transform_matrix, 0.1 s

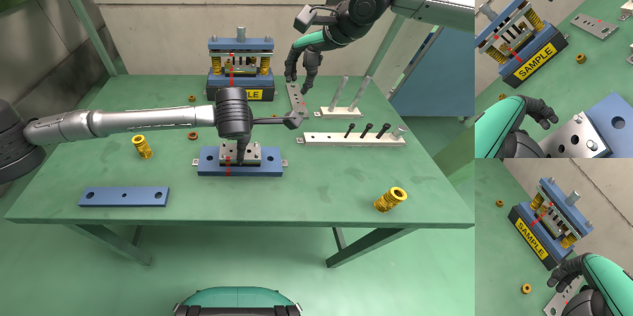R 591 -151 189, 0 0 -100, 94 34 0, 45, tips 15 18 124, 23 77 126, 6 79 126, -10 40 66, -22 39 59. L 482 -7 70, 0 1 -100, -100 1 0, 69, tips 14 -4 124, 24 -88 125, 6 -88 125, -10 -42 58, -22 -41 53. Base. Head 0 44. Camera 137 0 462, 62 0 -79, 0 -100 0
right matrix: -0.342 0.940 -0.003 0.591 0.940 0.342 -0.005 -0.151 -0.004 -0.004 -1.000 0.189; gripper: 0.045; thumb: 0.015 0.018 0.124; index: 0.023 0.077 0.126; middle: 0.006 0.079 0.126; ring: -0.010 0.040 0.066; little: -0.022 0.039 0.059
left matrix: -0.013 -1.000 0.002 0.482 -1.000 0.013 0.008 -0.007 -0.008 -0.002 -1.000 0.070; gripper: 0.069; thumb: 0.014 -0.004 0.124; index: 0.024 -0.088 0.125; middle: 0.006 -0.088 0.125; ring: -0.010 -0.042 0.058; little: -0.022 -0.041 0.053
base: 0.000 0.000 0.000
head: 0.001 0.771

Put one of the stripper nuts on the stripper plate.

right matrix: -0.446 0.895 0.006 0.614 0.895 0.446 0.004 -0.107 0.001 0.007 -1.000 0.164; gripper: 0.040; thumb: 0.015 0.024 0.123; index: 0.023 0.074 0.125; middle: 0.006 0.075 0.125; ring: -0.010 0.040 0.064; little: -0.021 0.039 0.059
left matrix: -0.013 -1.000 0.002 0.483 -1.000 0.013 0.009 -0.004 -0.009 -0.001 -1.000 0.097; gripper: 0.071; thumb: 0.015 -0.003 0.124; index: 0.024 -0.089 0.125; middle: 0.006 -0.089 0.125; ring: -0.010 -0.040 0.064; little: -0.021 -0.039 0.057
